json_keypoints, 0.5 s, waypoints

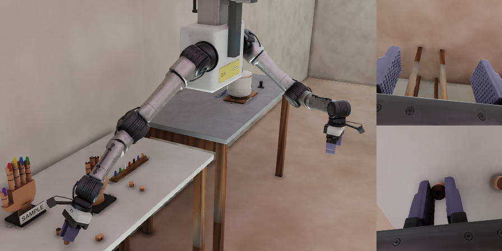R -41 -921 826, -20 -49 -85, -92 39 0, 18. L 576 52 915, 0 0 -100, 0 -100 0, 94. Camera 925 -1751 1719, -48 79 -38, 86 52 0
{"right": {"points": [-16.4, -862.5, 927.8, -23.6, -928.2, 826.0, -58.4, -913.6, 826.0]}, "left": {"points": [576.1, 52.4, 1035.1, 576.1, -4.6, 915.1, 576.1, 109.4, 915.1]}}

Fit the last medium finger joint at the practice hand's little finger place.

{"right": {"points": [-37.0, -817.0, 1030.1, -46.9, -880.8, 928.4, -66.0, -874.7, 928.4]}, "left": {"points": [575.9, 52.3, 1035.0, 575.9, -4.7, 915.0, 575.9, 109.3, 915.0]}}
